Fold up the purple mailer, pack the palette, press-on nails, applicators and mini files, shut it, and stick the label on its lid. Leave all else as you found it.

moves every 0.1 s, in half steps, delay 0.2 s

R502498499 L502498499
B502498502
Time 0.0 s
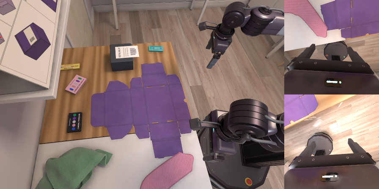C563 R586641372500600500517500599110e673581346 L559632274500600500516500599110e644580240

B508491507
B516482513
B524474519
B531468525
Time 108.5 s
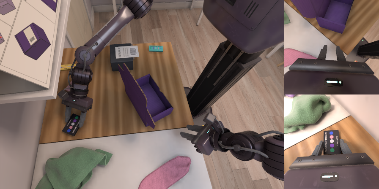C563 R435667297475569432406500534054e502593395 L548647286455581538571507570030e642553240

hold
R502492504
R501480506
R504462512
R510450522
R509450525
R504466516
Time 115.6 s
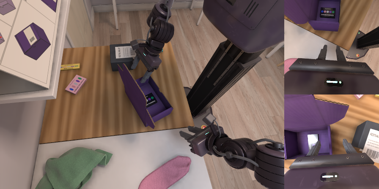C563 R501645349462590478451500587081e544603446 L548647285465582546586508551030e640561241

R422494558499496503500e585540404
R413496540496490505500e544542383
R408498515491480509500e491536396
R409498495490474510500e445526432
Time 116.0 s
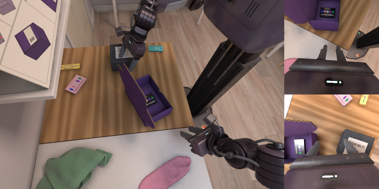C563 R485644363462589476448501586082e568608435 L548647285465582546586508551030e640561242

R410498480488472511500e421516468
R411502473486470512500e416506491
R412508475488468511500
R411512478488470511500
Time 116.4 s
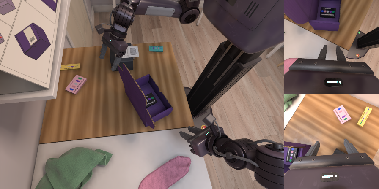C563 R465644360461584461432503573082e560614418 L548647285465582546586508551030e640561241

R410520485487470514500
R414528492487470514500
R420530495488472511500
R429530500490474510500
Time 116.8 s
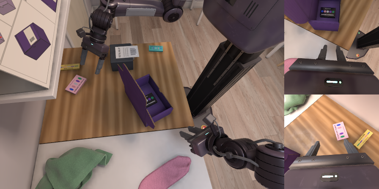C563 R445648356466576444416502554082e541613419 L548647285465582546586508551030e640561241

R454520502492484507500
R479508502496494505500
R496502502499498503500
R501500502
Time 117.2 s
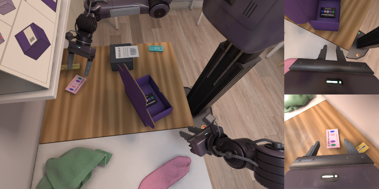C563 R432653355471569434409501540082e525608419 L548647285465582546586508551030e640561241

hold
hold
hold
hold
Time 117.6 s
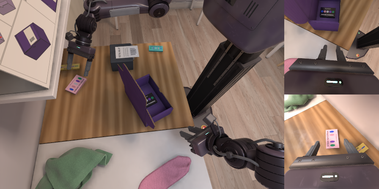C563 R431654355471569434408500540082e524608419 L548647285465582546586508551030e640561241

hold
hold
R502500499
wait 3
R495524482
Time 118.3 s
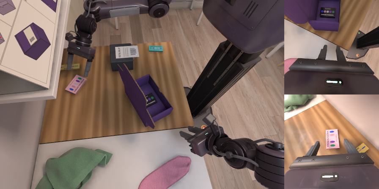C563 R431654355471569434408500540082e524608419 L548647285465582546586508551030e640561241

R490550465500502500500
R489552463
R488540470
R491526480
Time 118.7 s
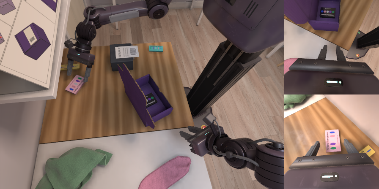C563 R430661350471569434409500540082e523608416 L548647285465582546586508551030e640561241

R496514488
R499506498
hold
R501498502
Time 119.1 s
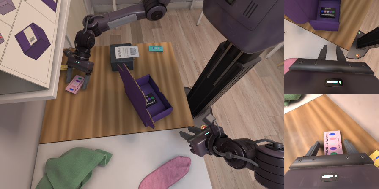C563 R428667346471569434409500541082e520607412 L548647285465582546586508551030e640561241

R503498501500500500472
hold
hold
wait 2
R501500502
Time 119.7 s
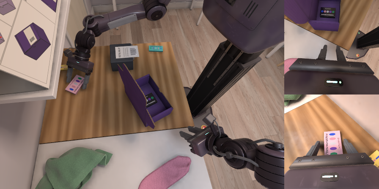C563 R428667346471569434409500541072e520607412 L548647285465582546586508551030e640561241

R501498502
R502486504500500500496
R504470507
R507454517e507502505
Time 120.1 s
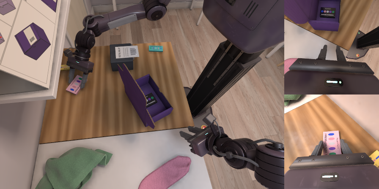C563 R428666346471570434409500541057e520607412 L548647285465582546586508551030e640561241

R510448522
R509462518
R506480511
R502492504
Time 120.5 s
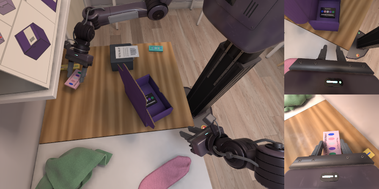C563 R429657349470570434409500541056e523607414 L548647285465582546586508550030e640561241

hold
hold
hold
hold
R501498502e490492519
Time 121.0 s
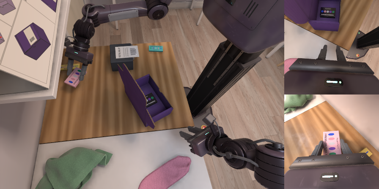C563 R430656349471570434409500541056e523608415 L548647285465582546586508551030e640561241

Re481484540
Re477480546
Re478476544
Re476474540
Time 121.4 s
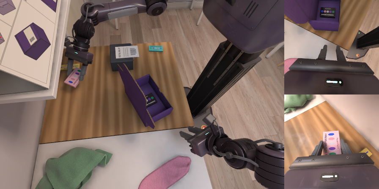C563 R429656349471570435409500541056e521606419 L548647285465582546586508551030e640561241

Re475470538
Re474470537
Re474468532
Re474466528
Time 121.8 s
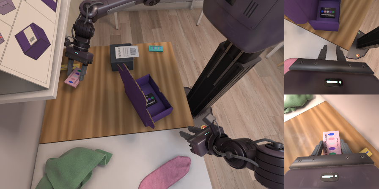C563 R430656350471570434409500541056e517600429 L548647285465582546586508551030e640561241

Re473464526
Re474464523
R503498501e474464519
Re475464516
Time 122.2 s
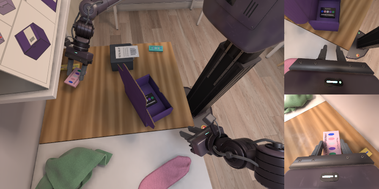C563 R429656350471570434409500541056e511593436 L548647285465582546586508551030e640561241

Re475466513
Re475466509
Re476466506
R511496503500502500500e484468513
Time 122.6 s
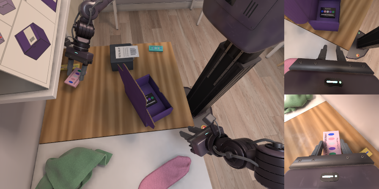C563 R430656350471570434409500541056e506585441 L548647285465582546586508551030e640561241

R547486511503512496500e507474539
R581474520504524495500e531474561
R596470523504528495500
R597470520504526495500
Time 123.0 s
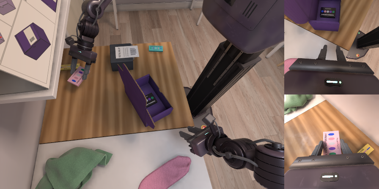C563 R436654351468571438412501547056e504578446 L548647285465582546586508551030e640561241

R595470519506526494500
R593472520506528494500
R594474522506528494500
R596476526504526495500
